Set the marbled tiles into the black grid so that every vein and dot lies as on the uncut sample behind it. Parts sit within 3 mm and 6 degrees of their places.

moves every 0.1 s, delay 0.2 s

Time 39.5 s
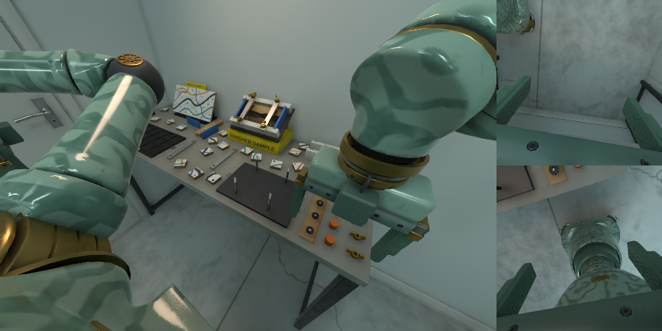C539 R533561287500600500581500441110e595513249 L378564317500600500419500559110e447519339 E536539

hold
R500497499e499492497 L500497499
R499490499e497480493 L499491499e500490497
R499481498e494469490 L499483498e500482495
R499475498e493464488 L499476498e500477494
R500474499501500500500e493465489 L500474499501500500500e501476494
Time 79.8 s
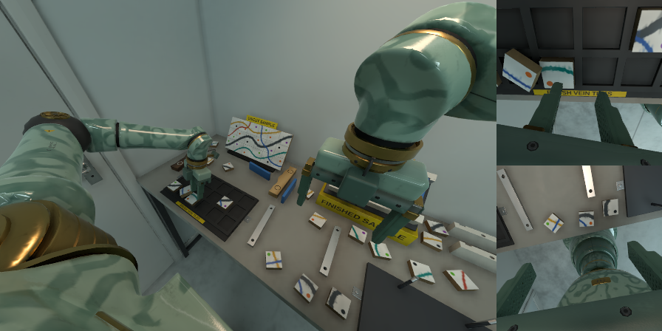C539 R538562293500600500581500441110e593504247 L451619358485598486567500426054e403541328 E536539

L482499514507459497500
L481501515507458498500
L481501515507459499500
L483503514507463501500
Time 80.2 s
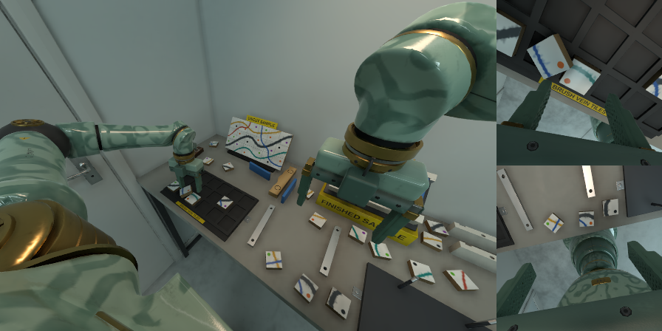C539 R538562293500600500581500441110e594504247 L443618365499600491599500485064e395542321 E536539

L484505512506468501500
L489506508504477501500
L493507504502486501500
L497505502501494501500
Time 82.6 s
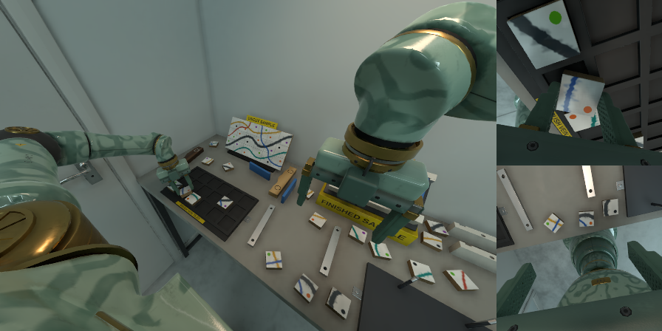C539 R538562293500600500581500441110e593504247 L435629370523597489591482538045e393544318 E536539

L499484502517498507500
L508481494512495507500
L521484484502492506500
L534490475496489506500
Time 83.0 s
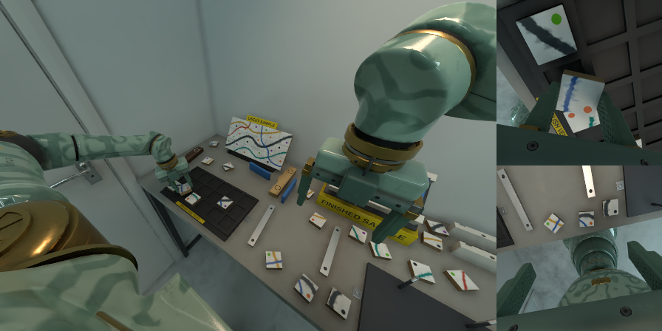C539 R538562293500600500581500441110e593504247 L435625370517598505591483538045e389543314 E536539

L543495467495486505500
L546497463496484505500
L546499463497484505500e521498525
L546501463497484505500e529497529
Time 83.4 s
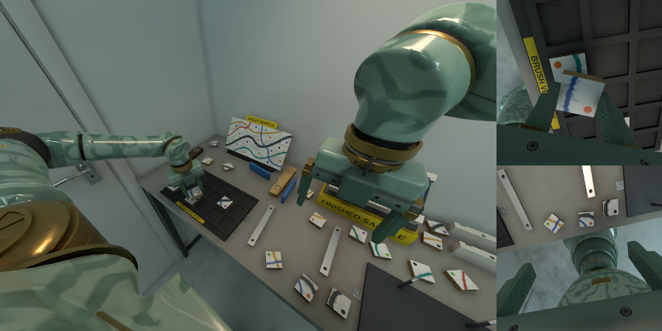C539 R538562293500600500581500441110e593504247 L454621356506600503582493557045e392543318 E536539

L546502464497484504500e534498530
L542505467498485502500e533501526
L535507472499488501500e531504521
L524509480499491500500e524504515
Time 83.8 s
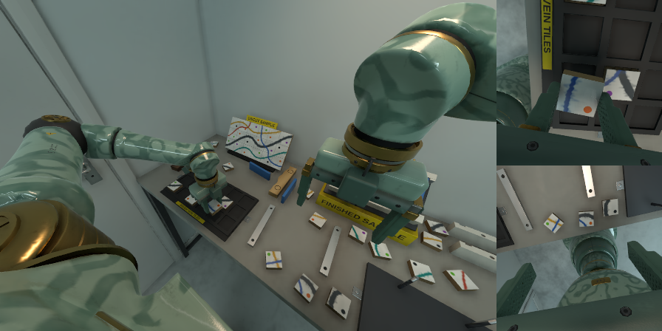C539 R538562293500600500581500441110e593504247 L473622341500600501566500575045e406542330 E536539

L514509489499495499500
L507505496
L502502499500499499500
hold
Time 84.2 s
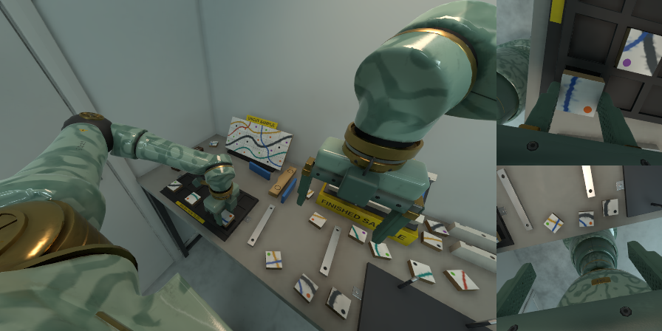C539 R538561293500600500581500441110e593504247 L481625335500600500560500580045e414544335 E536539

hold
L499503500500501500500
L499508500
L500511500
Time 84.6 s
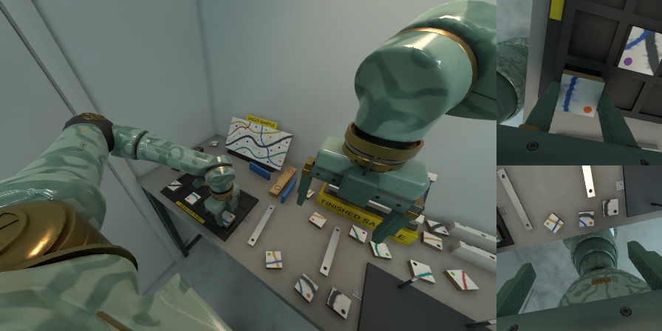C539 R538561293500600500581500441110e593504247 L481626335500600500560500580045e414544335 E536539

L500511500
L500508499
L500504500500500500510
L499501500500500500505
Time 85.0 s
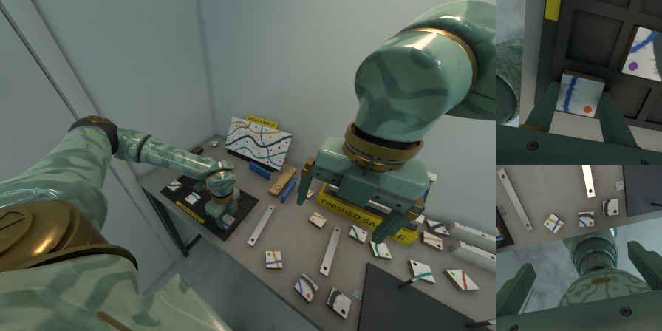C539 R538561293500600500581500441110e593504247 L481631335500600500560500580045e415546335 E536539

hold
hold
R501499499500500500460 L500498499
R507494498500501500460 L500490499
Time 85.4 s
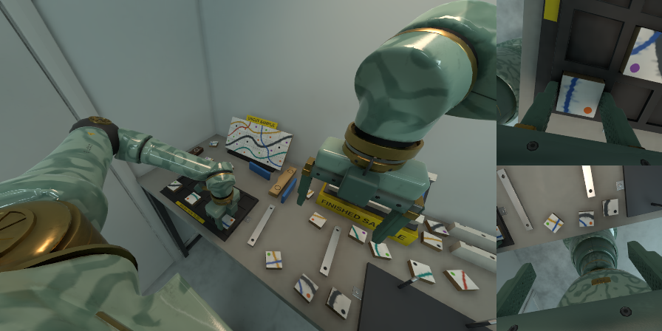C539 R538561293500600500581500441110e593504247 L481631335500600500560500580050e415546335 E536539

R516490498500503500468 L501482499500501501500
R530490497500506500500 L508481493500506501500
R542493496500508500500 L518484486500512500514
R551496495500509500500 L529489478500520500500
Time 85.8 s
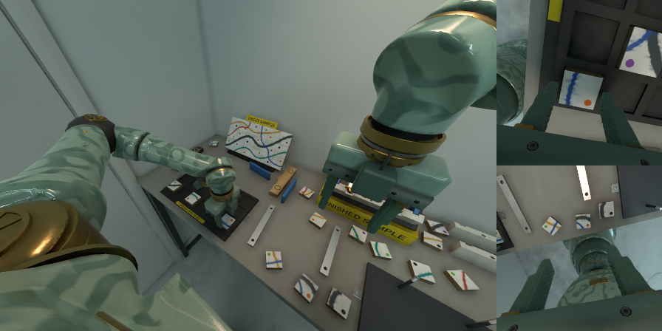C539 R546558292500600500578500437064e598502242 L482625334500600500563501578050e415544335 E536539

R555497495500510500500 L536493471500526500500e541497516
R556499495500510500500 L538496469500528500500e549497515
R556500495500510500500 L539498468500528499500e551496513
R556501496500510499500 L539500468499528499500e552499509
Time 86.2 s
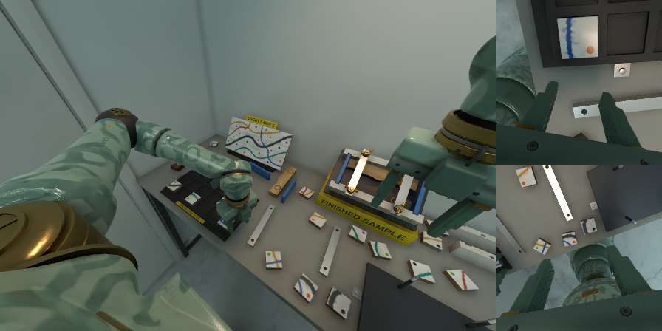C539 R569558290499600500568500427064e608504229 L497622322499600500587500550050e432543342 E536539

R555502496500510499500 L538501469499527500500
R549504496500509500500 L534504472500524500500
R542507496500508500500 L529506476500521499500
R528509498500506499500 L520508483500515499500
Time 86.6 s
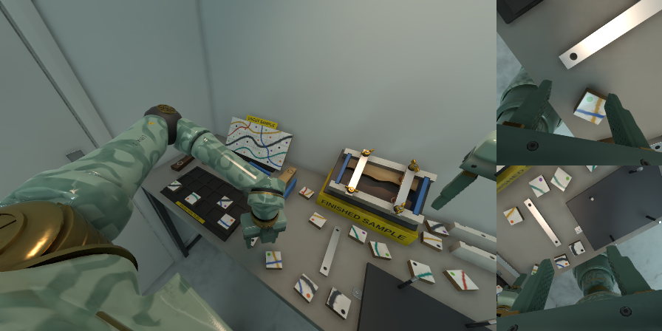C539 R590558288499600500558501418064e613506221 L511623310499600500599501516064e450543344 E536539

R515509499500503499500 L510508491500508499500
R506505500500501499500 L503505496
hold
L500500500499500500500
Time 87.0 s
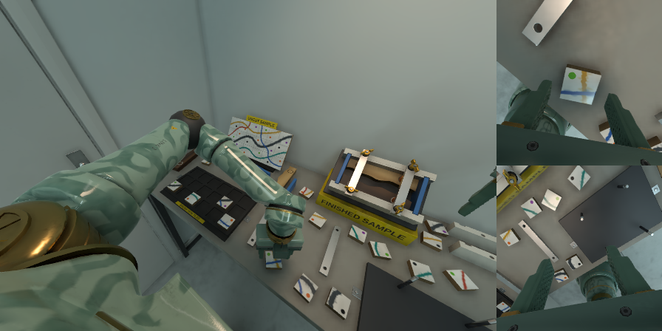C539 R602562287499600500552500414064e616509216 L519626304500600501600500496064e464545343 E536539

hold
hold
hold
hold
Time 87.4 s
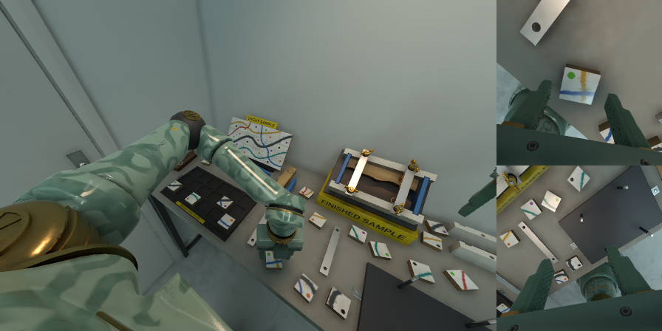C539 R602562287500600500552500414064e617509216 L519626304500600500600500496064e464546343 E536539

R499499499
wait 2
L500506499
L500513499501501500500
L499515499
L500512499
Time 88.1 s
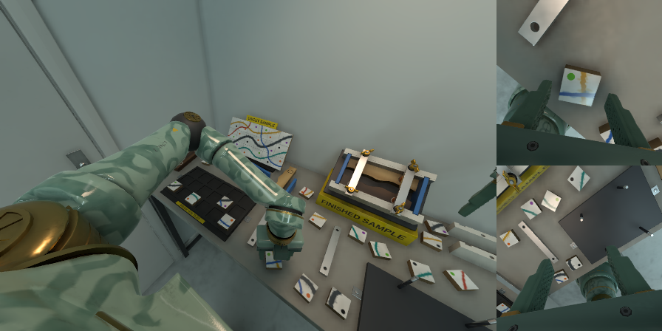C539 R602562287500600500552500414064e617509216 L519629304500600500600500496064e465547342 E536539

L499507499
L499503500500500499472
hold
R499499500
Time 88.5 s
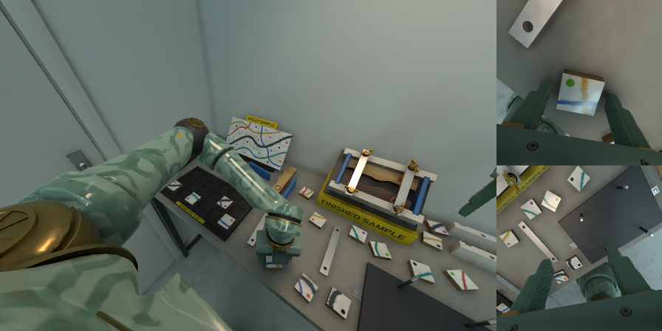C539 R602562287500600500552500414064e617509216 L519633304500600501600500495064e465550342 E536539

hold
L500498500500500500490
L500491500500500500490
L499483501500501500500
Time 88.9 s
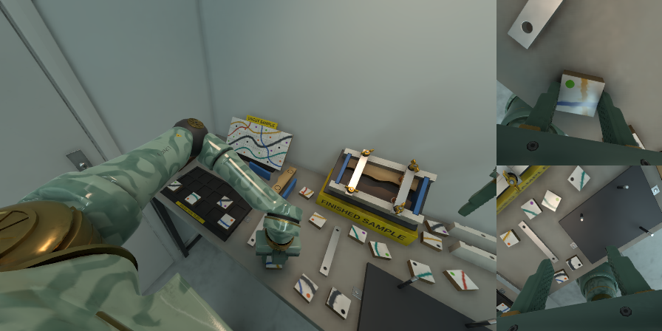C539 R602562287500600500552500414064e617509216 L519633304500600500600500495045e464550342 E536539

L494481509500508500500
L488482519500516500500
L480486531500526500500e471475503
L475490540500534501500
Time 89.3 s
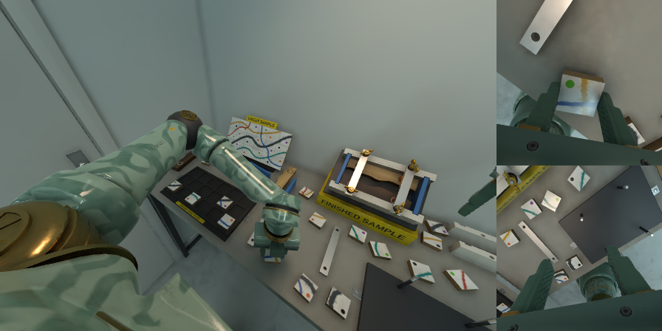C539 R601562287500600500552500414064e616509216 L517626307501600500599499487045e462546343 E536539

L473493543500537500500
L472495543500537500500
L472497543500537500500
L473498544500538500500e466498494
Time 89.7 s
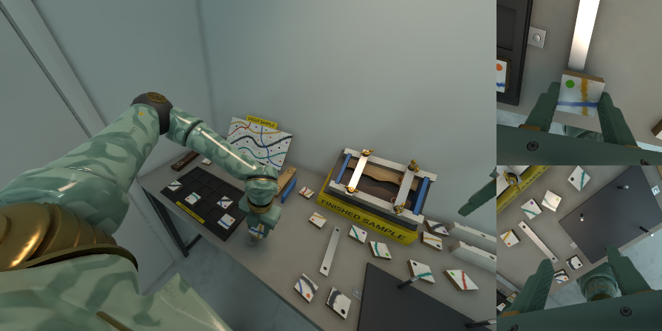C539 R602562287500600500552500414064e617509216 L506622324501600500580499440045e447536344 E536539

L473498544501538500500e466505493
L472499544501538500500e472504493
L473499544500538500500e476505493
L473500543500538500500e481505494
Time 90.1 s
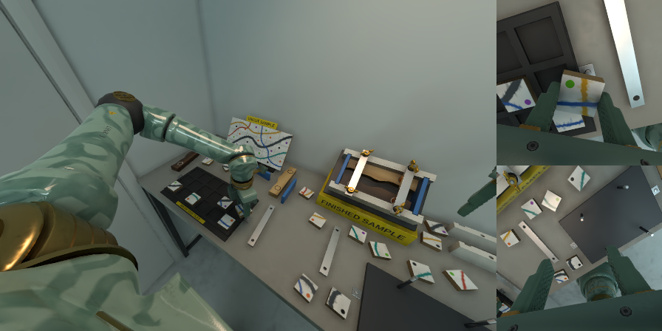C539 R602562287500600500552500414064e617509216 L493622346501600500528500404045e428535340 E536539

L472501543501539500500
L473502543501538500500e489505496
L476503539500534500500
L479506532500529500500
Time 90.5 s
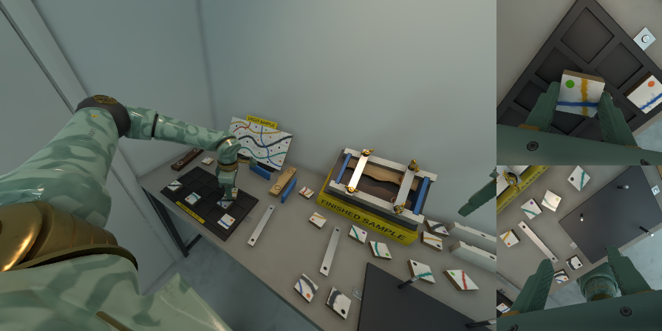C539 R601562287500600500552500414064e617509216 L481622366501600500471500404045e421537338 E536539

R500500499 L486507523501520500500
L492508514501512500500
L497505505500506500500
hold
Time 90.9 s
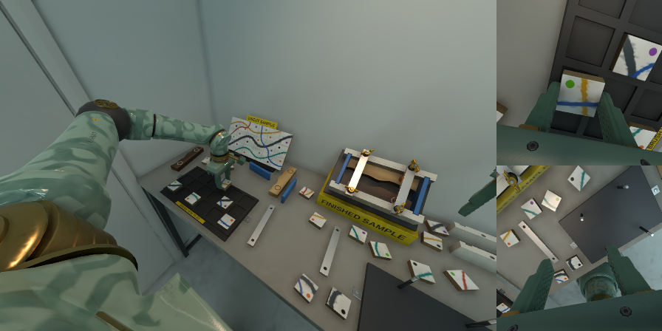C539 R601562287500600500552500414064e617509216 L474625376500600499444500417045e421538338 E536539

hold
L500504500501501500500
L500510500
L500512500
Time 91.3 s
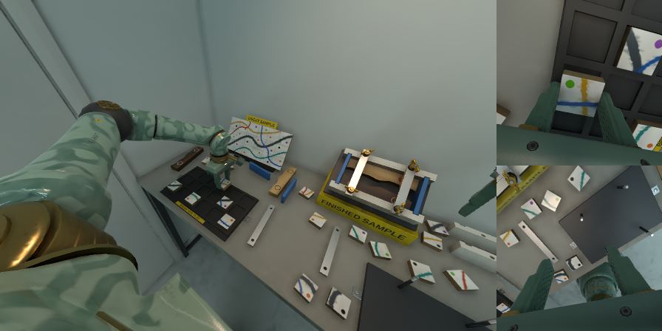C539 R602562287500600500552500414064e617509216 L474626377500600500440500420045e422539339 E536539

L500511499
L500508499
L500504499500500500510
L500501500500500500505
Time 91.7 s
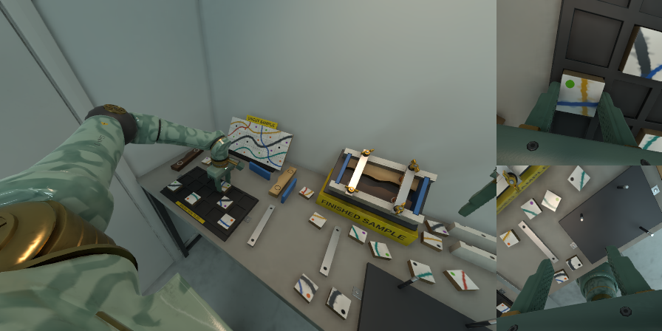C539 R602562287500600500552500414064e617509216 L474631377500600500440500420045e423541339 E536539

L500499500
L500490500
L501482498
L507482488500501500500
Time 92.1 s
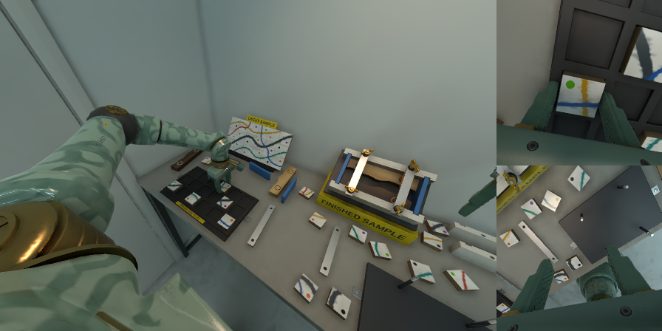C539 R602562287500600500552500414064e617509216 L474630377500600500440500420050e423541339 E536539

L516486478500502501514
L525490466500502501500
L532493456500502500500
L534495452500502500500
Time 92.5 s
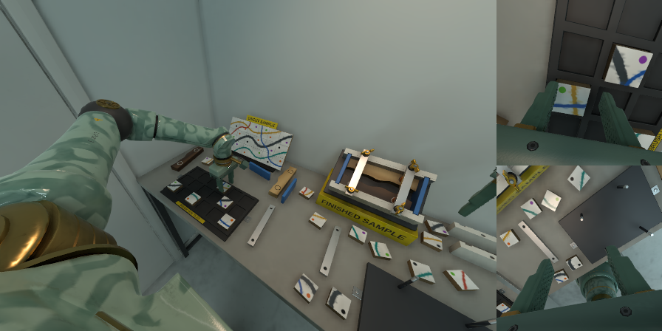C539 R602562287500600500552500414064e617509216 L481624368499600500439500421064e423538339 E536539

L534496452500502500500
L534498452500503500500
L534499451e531497508
L534499452499502499500
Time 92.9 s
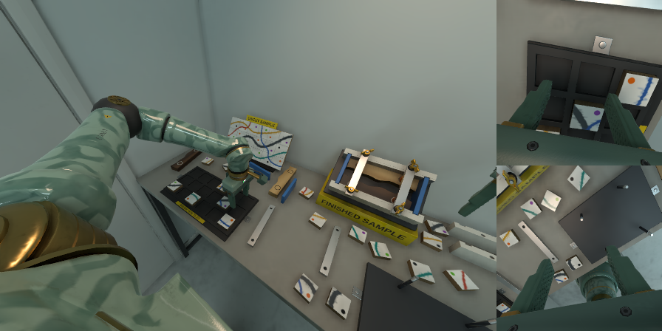C539 R602562287500600500552500414064e617509216 L494622349499600501436500423064e428537340 E536539

L535499452499503499500
L534499452499503500500
L534500451500502500500
L535501452500502499500
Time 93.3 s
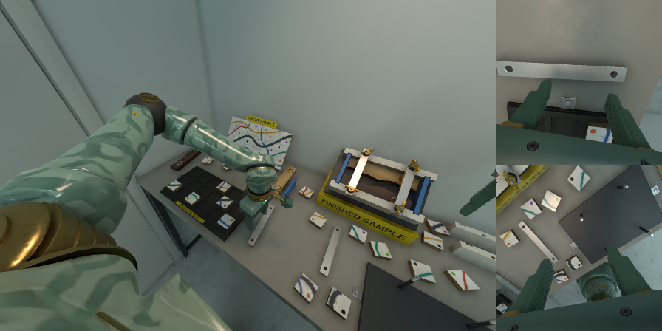C539 R601562287500600500552500414064e617509216 L511621325499600501433500426064e448537344 E536539

L535501452499503499500
L534501453499503500500
L533502453500502500500
L531504457500502499500
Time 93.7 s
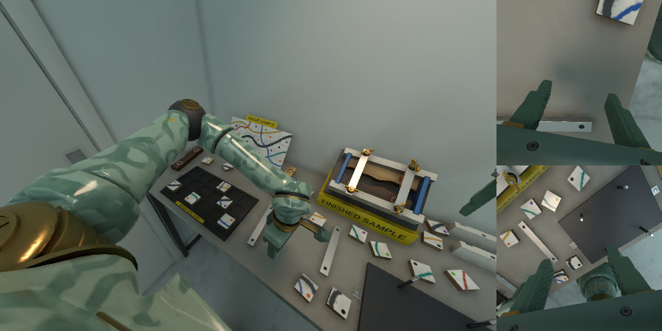C539 R601562287500600500552500414064e616509216 L524622307500600501430500428064e465539342 E536539

L526505464
L518506475499501499500
L510507485
L504504493500501500500
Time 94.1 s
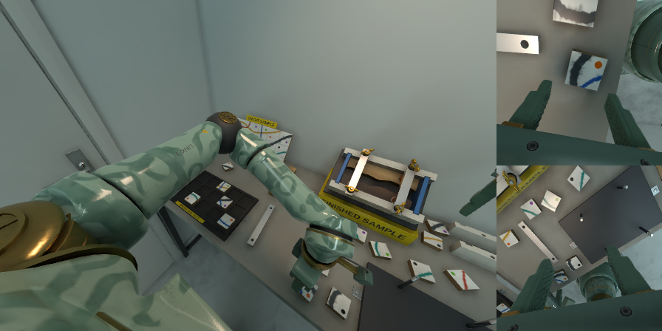C539 R601562287500600500552500414064e616509216 L537625288500600501429500430064e488544334 E536539

L501501498
hold
hold
hold
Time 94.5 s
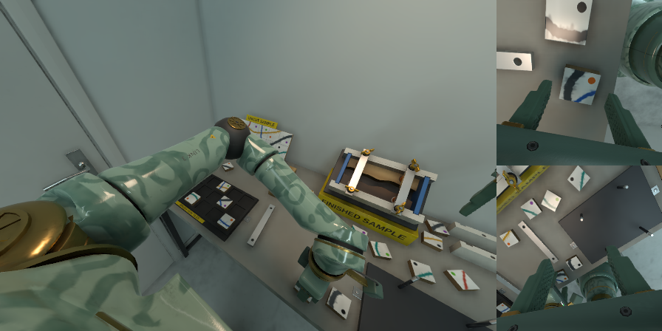C539 R601562287500600500552500414064e616509216 L539626286500600501428500431064e490545333 E536539

hold
L499500501
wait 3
L500506499
L500513499499500499500
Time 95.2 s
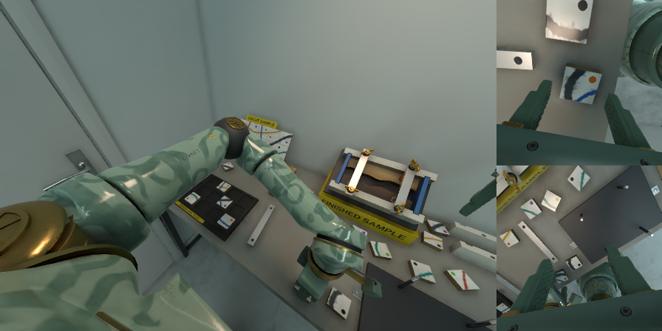C539 R601562287500600500552500414064e616509216 L539626287500600501428500431064e490545333 E536539

L499514499
L499511500
L500507499
L500503499500500500472
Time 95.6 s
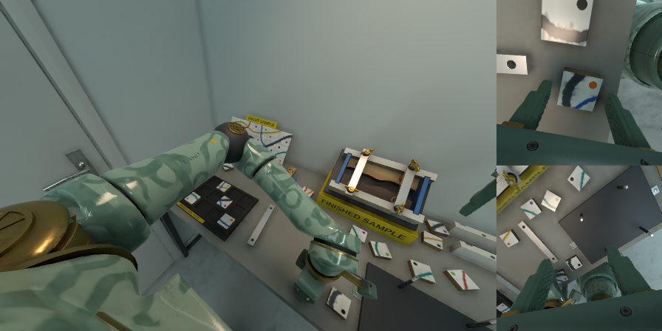C539 R601562287500600500552500414064e616509216 L539631287500600500428500431064e490549333 E536539

L500501500
hold
hold
L500499500500500500490
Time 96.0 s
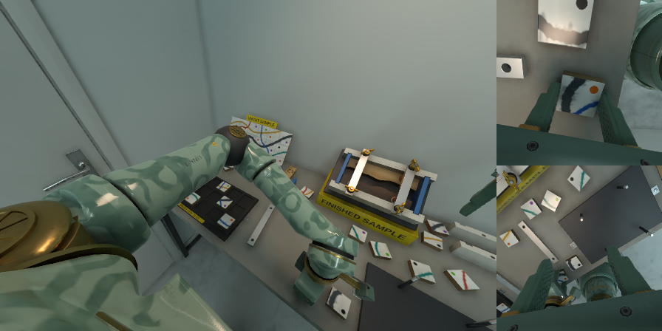C539 R601562287500600500552500414064e617509216 L539632286500600500428500431045e490550332 E536539

L499491500500500500490
L498483501500499500500
L492481508500490500500
L484483517500479500500
L474487527500467501500
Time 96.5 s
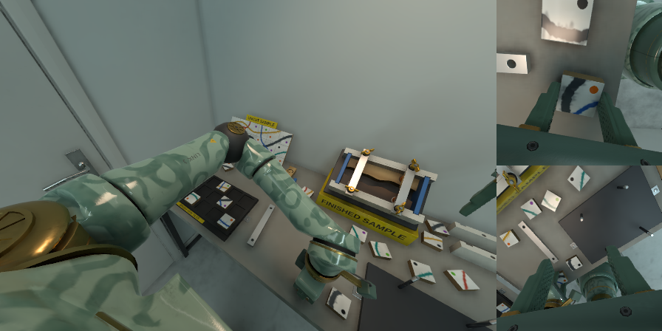C539 R601562287500600500552500414064e616509216 L538629287500600500428500430045e489547333 E536539

L467491534500459501500
L465494536501456501500
L465496536501456501500
L465497536501455501500
